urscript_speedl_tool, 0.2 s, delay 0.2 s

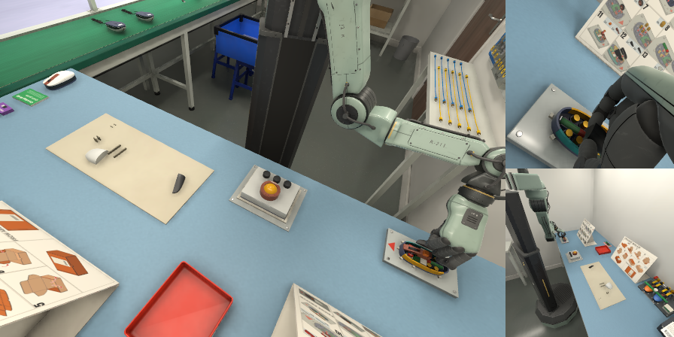R 557 568 236, -1 100 1, -46 0 -89, 6, tips 23 37 128, 24 73 130, 8 53 78, -14 50 70. Base. Camera 621, 9 76 64, 99 -11 0

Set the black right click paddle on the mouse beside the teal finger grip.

speedl(in_tool([0.002, -0.001, 0.046, 0.00, 0.00, 0.00]), a=5)
rq_move(255)
set_thumb([0.000, 0.000, 0.000])
set_index([0.000, 0.000, 0.000])
set_middle([0.000, 0.000, 0.000])
set_ring([0.000, 0.000, 0.000])
set_base([0.000, 0.000, 0.00])
